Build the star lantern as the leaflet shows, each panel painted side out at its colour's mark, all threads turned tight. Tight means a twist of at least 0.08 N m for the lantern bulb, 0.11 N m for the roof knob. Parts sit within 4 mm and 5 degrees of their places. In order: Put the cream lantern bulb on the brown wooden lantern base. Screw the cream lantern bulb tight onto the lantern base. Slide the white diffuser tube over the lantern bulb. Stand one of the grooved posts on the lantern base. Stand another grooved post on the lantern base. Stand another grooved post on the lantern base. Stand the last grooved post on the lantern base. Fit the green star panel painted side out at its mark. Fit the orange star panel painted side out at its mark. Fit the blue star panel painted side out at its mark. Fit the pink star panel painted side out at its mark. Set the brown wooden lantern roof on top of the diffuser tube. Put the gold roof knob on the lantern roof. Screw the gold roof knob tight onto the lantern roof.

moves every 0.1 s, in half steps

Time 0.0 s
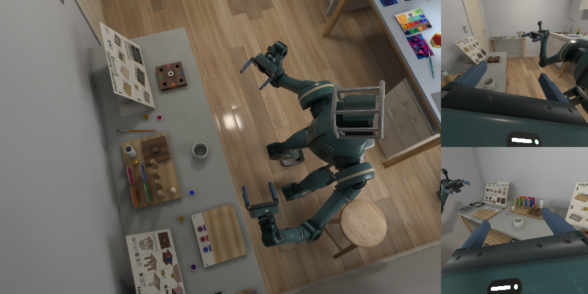C572 R545814430435506424424487564110e594885475 L548810307479507598595524519110e613857262

hold
R500498500 L500498500
R500490500e500490500 L500490500e500490500
R500480500e500480500 L500480500e500480500
R500470500e501470498 L500470500e500470500
R500464500e501464498 L500464500e500462500
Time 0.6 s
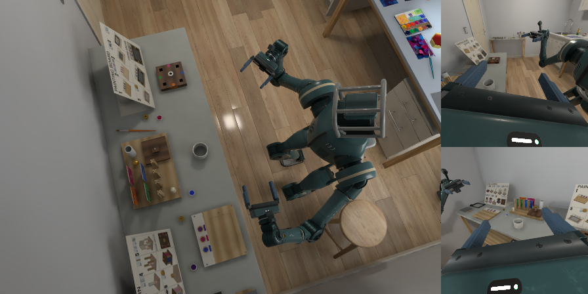C572 R545810430435506424424487564110e594881475 L548806307479507598595524519110e613854262

R500454500e499454502 L500454500e500456500
R500448500e497448508 L500448500e498450499
R500448500e496448507 L500448500e498452499
R500456500e497456501 L500456500e500458500
R500458500e500458500 L500458500e500460500
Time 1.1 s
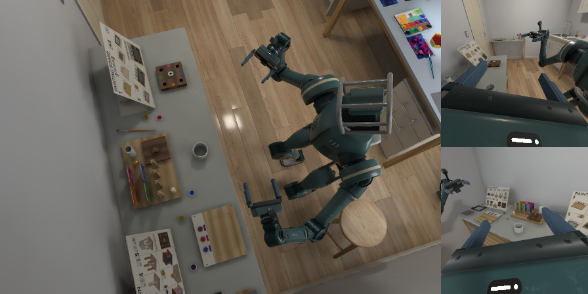C572 R545797430435506425424487564110e593868476 L548793307479507598595524519110e613841262

R500458500e500458500 L500458500e500458500
R500458500e501460498 L500460500e500458500
R500458500e501458498 L500458500e500458500
R500456500e500456500 L500456500e500456500
R500458500e500458500 L500456500e500456500
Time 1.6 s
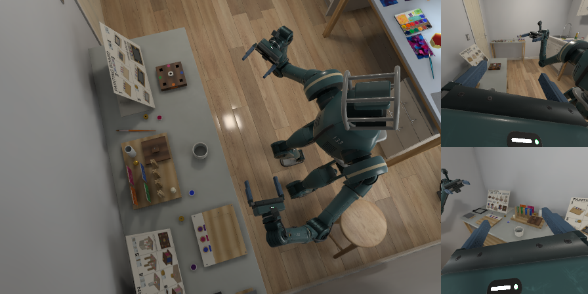C572 R545786430435506425424487564110e593857476 L548782307479507598595524519110e613830262

R500460500e501460498 L500460500e500460500
R500458500e500458500 L500458500e500458500
R500458500e500458500 L500458500e500458500
R500460500e501460498 L500460500e500460500
R500460500e501460498 L500460500e500460500
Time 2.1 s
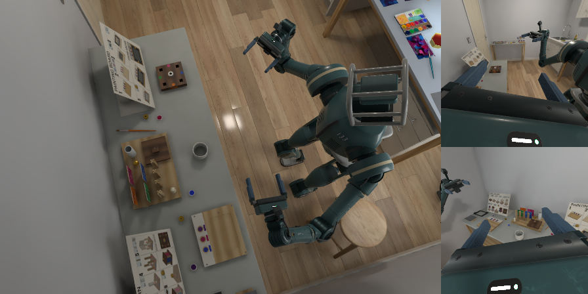C572 R545775430435506425424487564110e593846476 L548771307479507598595524519110e613819262

R500456500e500456500 L500458500e500458500
R500456500e500456500 L500456500e500456500
R500458500e500458500 L500458500e500456500
R500460500e501460498 L500460500e500460500
R500456500e500456500 L500456500e500456500
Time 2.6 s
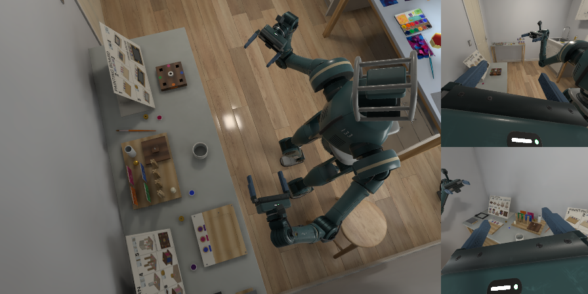C572 R545764430435506425424487564110e593835476 L548760307479507598595524519110e613808262

R500454500e500454500 L500454500e500454500
R500456500e500456500 L500454500e500454500
R500458500e500458500 L500458500e500458500
R500464500e503464497 L500464500e503462499
R500470500e505470491 L500472500e504466499
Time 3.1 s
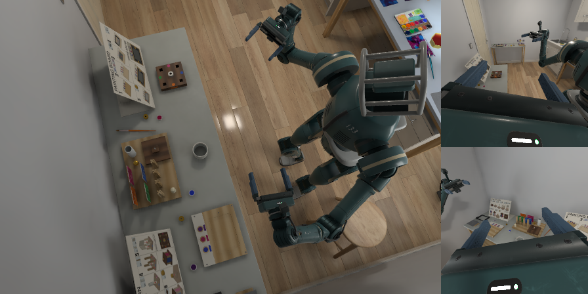C572 R545753430435506425424487564110e593824476 L548749307479507598595524519110e613797262

R500480500e504480493 L500480500e504478499
Re501490498
hold
L500498500
hold
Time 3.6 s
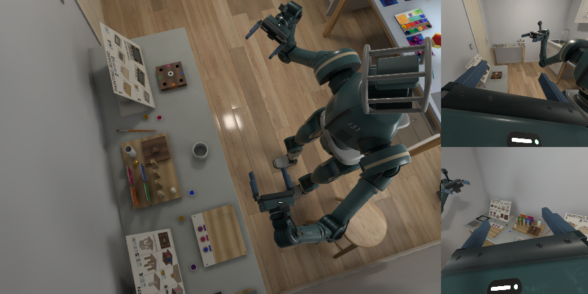C572 R545751430435506425424487564110e594822475 L548747307479507598595524519110e613794262

hold
R500498500
B500499503
B501496509
B501493516
B502490524
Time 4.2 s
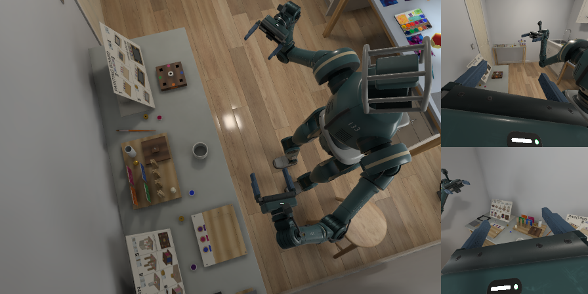C572 R543750429437506423423487562110e591821475 L549747305477507597595524521110e615794262

B503487531
B504483539
B504481546
B504478552
B505476557
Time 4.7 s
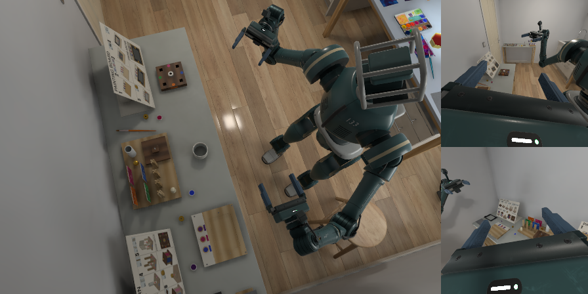C572 R532750419449506414415487550110e572821472 L556747298463507593591524535110e628794265

B506473563
B507471569
B508469574
B508468577
B508467580
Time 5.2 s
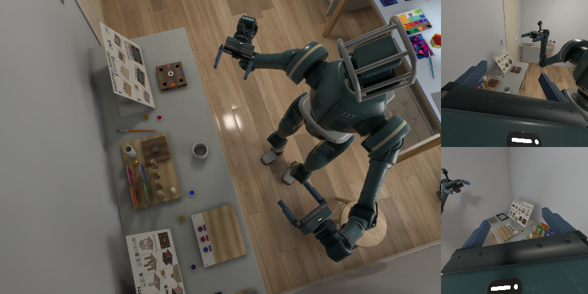C572 R516750399472506404405487527110e542821460 L569747288441507580579524556110e647794274

B508466583
B509465585
B509464587
B509463587
B509463587
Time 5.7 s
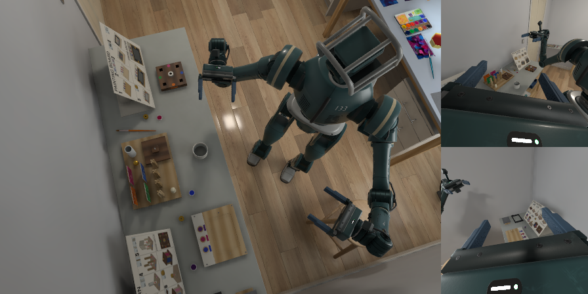C572 R504750370503506400401487497110e510821436 L590747280419507558558524578110e668794291

B510464586
B510465586
B509465584
B508466580
B507468577
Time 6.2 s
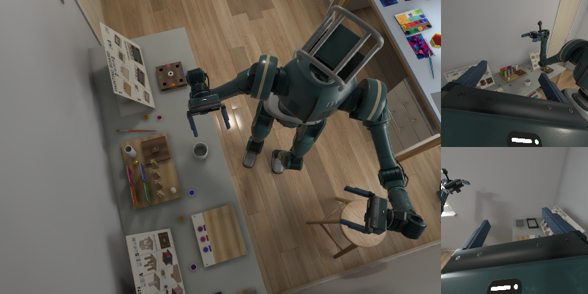C572 R502750339533506406407487467110e488821404 L610747280405507531531524592110e682794314

B507470573
B507471570
B507473565
B506476558
B505478552
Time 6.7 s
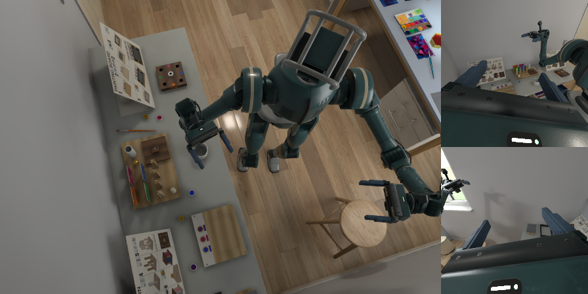C572 R507750315555506417418487445110e477821374 L627746283400507507508524597110e688794334

B504481546
B503483540
B502486532
B502489525
B501493518
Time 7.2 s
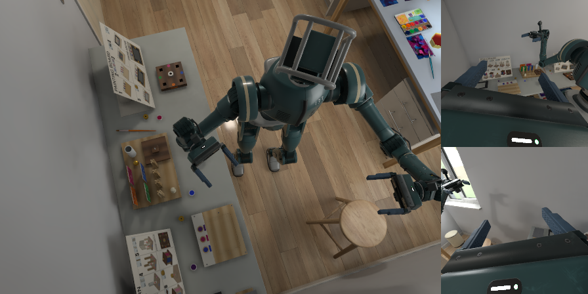C572 R512750302566506425426487434110e475821357 L635746287400507493495524597110e688794346

B501496510
hold
hold
hold
hold
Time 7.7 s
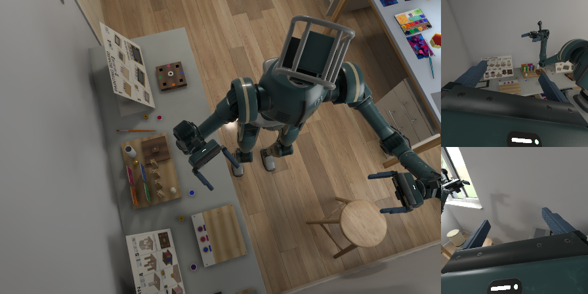C572 R513750301567506426427487433110e475821355 L636747288401507491493524597110e689794347

R492526497516502497460
R483554494532504492460
R475578492548506489460
R470592490557510487460
R465600492561514487467
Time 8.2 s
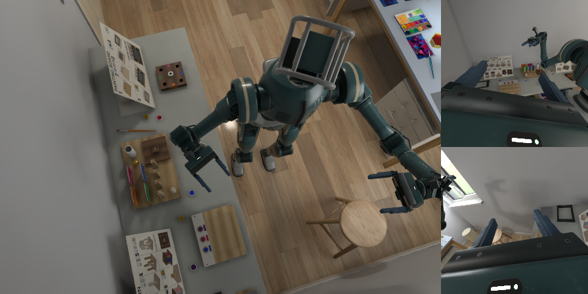C572 R508768299564527428423517438074e474824361 L636746288401507491493524597110e689794347

R461602496561516487500
R460600499561520489500
R458600501560524491500e476492559
R454598504559528492500e470482564
R453594508557530494500e468472565
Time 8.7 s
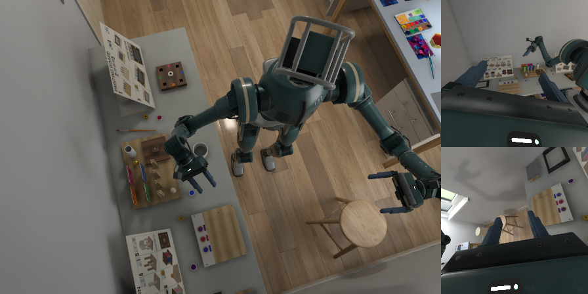C572 R497794299555558439418551474054e471824375 L636746288401507491493524597110e689794347

R450590511554532495500e473474554
R447590512554536497500e479478544
R445588513551538498500e475468542
R444586517551540500500e477466539
R441582518548542501500
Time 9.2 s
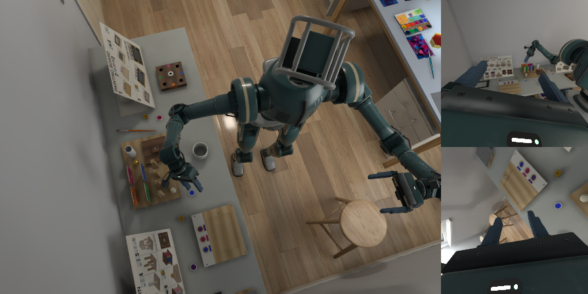C572 R482817302539581457420553528054e464817387 L636746288401507491493524597110e689794347

R441578520547546505500
R438576521544548506500e480466516
R437572523544548508500e475458517
R435570525540550511500e480464510
R435564525537550515500
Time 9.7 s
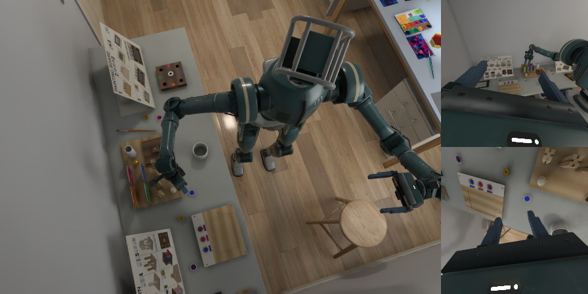C572 R466837308519596479441528576054e460809391 L636746288401507491493524597110e689794347

R434562527535552516500
R436558527532550517500
R444550523528544518500
R454540518521536518500
R473532510511522512500
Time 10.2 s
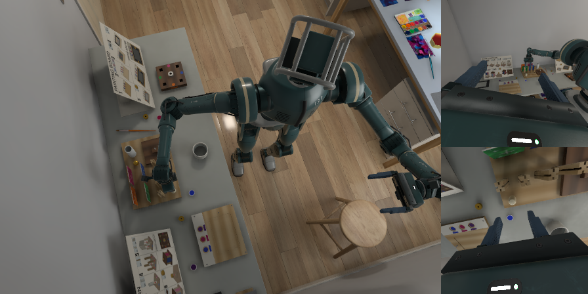C572 R452850314501600500474501597054e457804389 L636747288401507491493524597110e689794347

R490526505
R499516502500500500500
hold
hold
hold
R503518492
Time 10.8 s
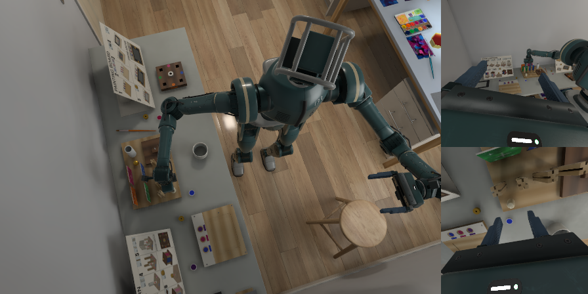C572 R451853314500600500475500597054e457805389 L636747288401507491493524597110e689794347

R505540485
R506558483498498499500
R504564487
R504570495
R501572498
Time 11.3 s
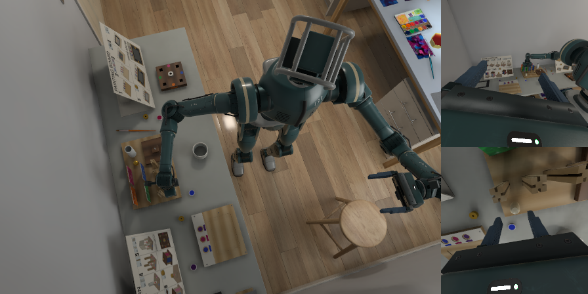C572 R452867311500600499474501597054e458807386 L636746288401507491493524597110e689794347

R500562500
R500548500
R500536500
R503530499
R500518500
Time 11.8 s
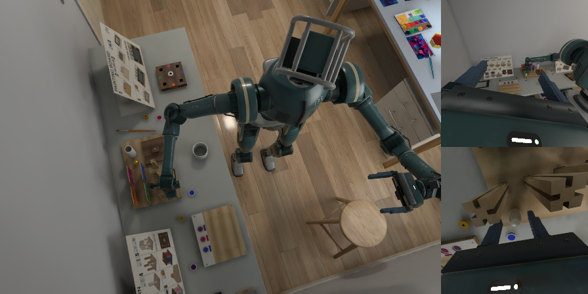C572 R452879311500600499474501597054e460811385 L636746288401507491493524597110e689794347

R500506500
hold
R500500500500500500467
R500500500
hold
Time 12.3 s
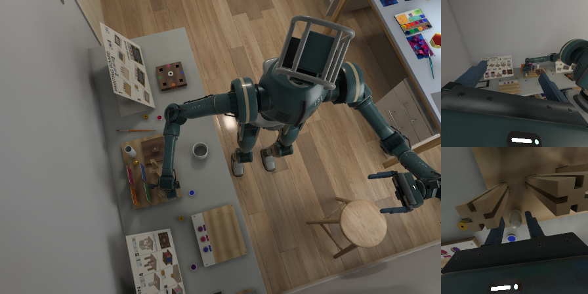C572 R452880311500600499474501597040e460811385 L636747288401507491493524597110e689794347

hold
hold
hold
hold
hold
R500474500
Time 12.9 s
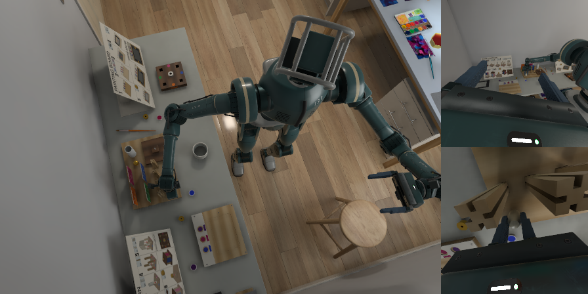C572 R452880311500600499474501597025e460811385 L636747288401507491493524597110e689794347

R500450506500498500500
R497442535500490500500
R496452570500478500500
R492464601500470500500
R490474617502464501500e528496613
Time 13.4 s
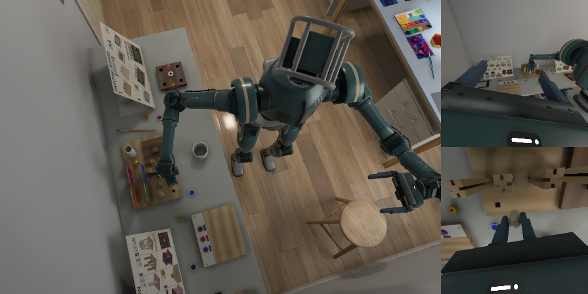C572 R451868326500600498458502591025e460806399 L636746288401507492493524597110e689794347

R491482628502460501500e554522615
R492490632502460501500e574534613
R492494632502460501500e583530604
R492496632502460501500e592526592
R492496630503460499500e595522580
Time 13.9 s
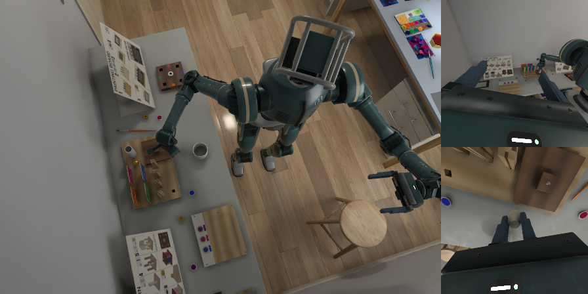C572 R449865360500600499429501570025e479812427 L636746288401507492493524597110e689794347

R492496630503460499500e595516570
R492496630502460501500e592508560
R492496630502460501500e588506551
R492494630503460499500e582502540
R493494628501460498500e573494533
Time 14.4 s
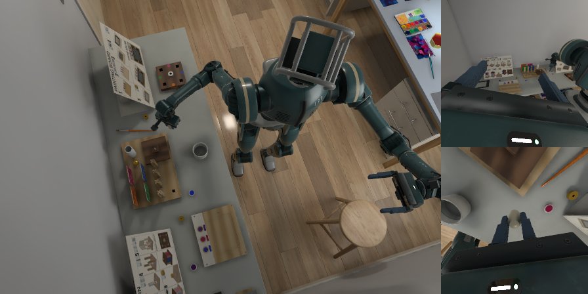C572 R447864394500600499409500541025e503815442 L636746288401507491493524597110e689794347

R492494626500460500500e565492526
R491494628502458501500e559496520
R493494628502458501500e547494516
R493494628503460499500e538494513
R493494628501460498500e526490511
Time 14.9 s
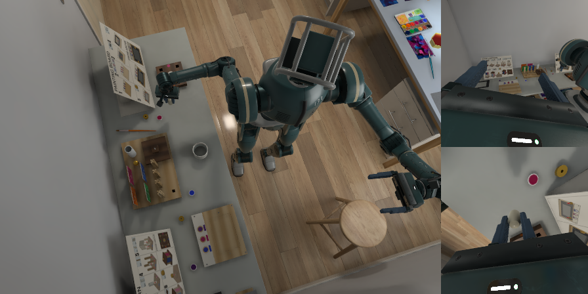C572 R445862424500600500400500509025e517813447 L636747288401507491493524597110e689794347

R491494628500460500500e516490508
R491494628502460501500e509492505
R491494628502458501500e498490506
R492494626502458501500e486490504
R491494621502460501500e478482508
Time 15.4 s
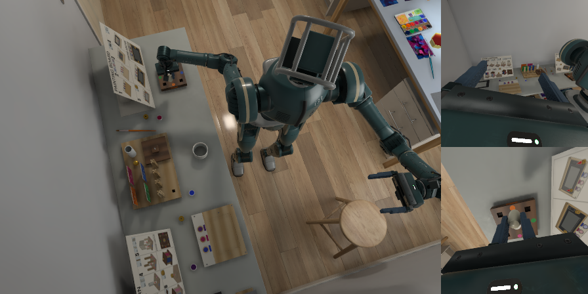C572 R443861461500600499405500470025e518810449 L636746288401507491493524597110e689794347

R492498605502466501500e473486504
R493504584502474501500e472490501
R494516551500482500500e478496497
R496526526503490499500
R497530508
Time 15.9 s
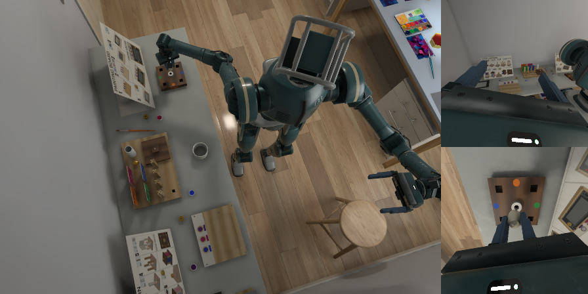C572 R442865477500600500411500454025e512808449 L636746288401507491493524597110e689794347

R499530502
R500518500
hold
hold
R496508499
R494514498497500501500
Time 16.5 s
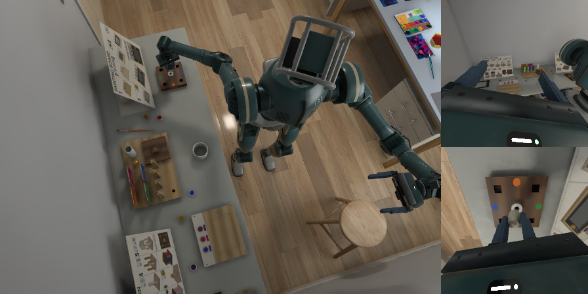C572 R442868477500600501411500454025e511809448 L636747288401507491493524597110e689794347

R492518499
R494516500
R496516501
R497516501
R497516501
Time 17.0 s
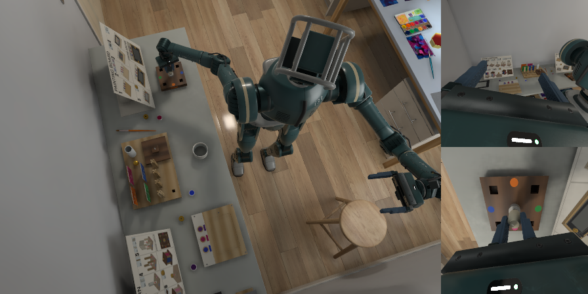C572 R440873477500600499411499454025e509810447 L636747288401507491493524597110e689794347

R500516500
hold
hold
hold
R501502498500538500500e498514493
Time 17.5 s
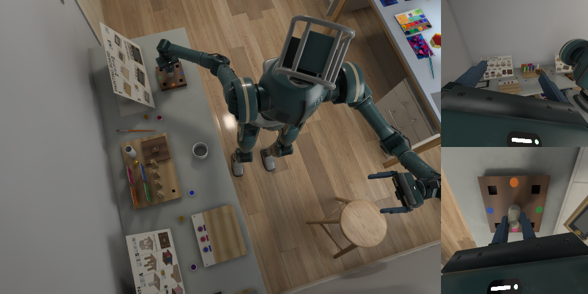C572 R440874477499600500410499455025e509810447 L636747288401507491493524597110e689794347

R501504498500578500500
R501504498499606502500e496520486
R503504499499616502500
R503504499500622500500e495522484
R503504499500624500500
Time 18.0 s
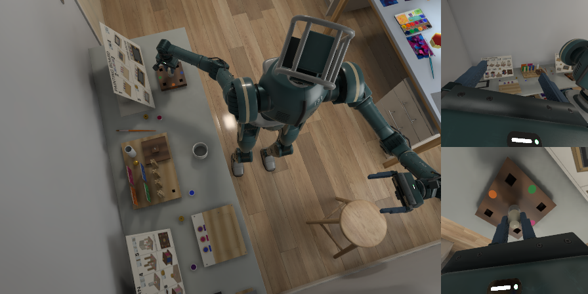C572 R440875477500600500413500550025e508815444 L636747288401507491493524597110e689794347

R503504499500624500500e494522481
R503504497500624500500
R503504497500624500500
R503504497500624500500
R503504497500624500500e501504498
